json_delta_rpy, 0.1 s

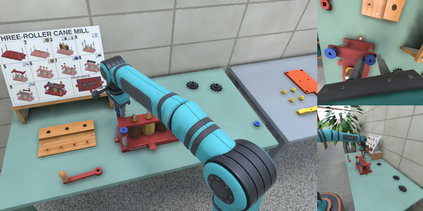R 730 -34 136, -1 0 -100, 100 0 -1, 37. Camera 127 289 869, 51 -47 -72, -65 -76 4

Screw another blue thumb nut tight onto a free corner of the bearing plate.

{"arm": {"rotation": {"roll": 0.0, "pitch": 0.0, "yaw": 11.9}}}
